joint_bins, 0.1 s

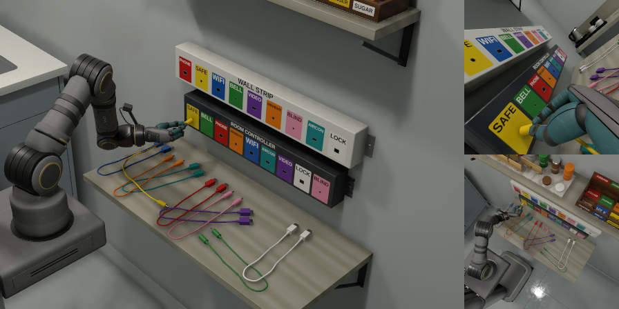R joints -12 49 16 111 59 -90 68, 562 60 135, 100 -1 2, -1 -100 -4, 0, tips 12 32 104, 14 44 105, 6 37 55. Torso joints 574. Base. Camera -531 -1205 1139, 60 58 -55, 71 -70 3

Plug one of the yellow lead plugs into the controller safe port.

128 128 128 127 128 128 127 1 128 128 128 128 128 128 128 128 128 128 128 128 128
